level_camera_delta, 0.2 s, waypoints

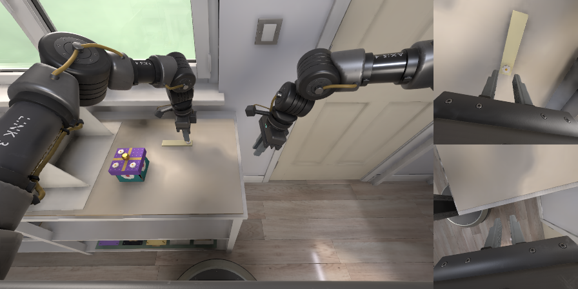R 136 472 373, -28 96 0, 1 0 100, 18. L -121 537 500, 0 100 0, -1 0 100, 30. Base. Head 0 50. Camera 602, 0 77 64, 100 0 0

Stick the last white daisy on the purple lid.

R500500500 L499500500500500500500 E499500
